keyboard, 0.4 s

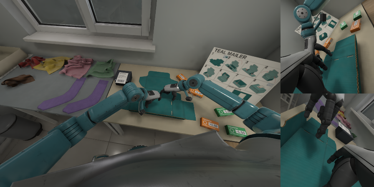R 188 559 356, 1 100 -1, -89 1 45, 53, tips 16 1 125, 15 94 126, 6 44 74. L 81 514 281, 10 99 6, -87 11 -48, 51, tips 16 -2 125, 15 -92 125, 6 -44 74. Base. Head -13 56. Camera 616, 0 83 56, 100 0 0

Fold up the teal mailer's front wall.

R> d32 r7 w29 e16 l1 L> d14 f10 w1 k3 e15 j3 thumb -1 1 0
